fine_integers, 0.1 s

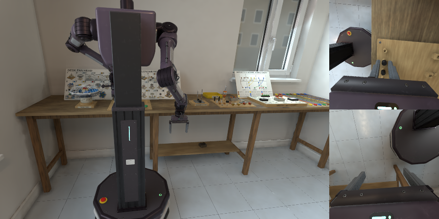R 119 -337 642, 0 0 -100, 0 100 0, 110. L 323 119 792, 0 0 -100, 100 0 0, 23. Base. Camera -990 -48 1184, 94 -15 -31, -15 -99 3
11853,-33665,64154,-1,-31395,-8,11000,32314,11949,79224,-22233,-22189,-1,2266,0,0,0

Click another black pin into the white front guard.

11856,-33661,64154,-1,-31395,-7,11000,32296,11919,78872,-22250,-22202,3,2266,-2,-22,1
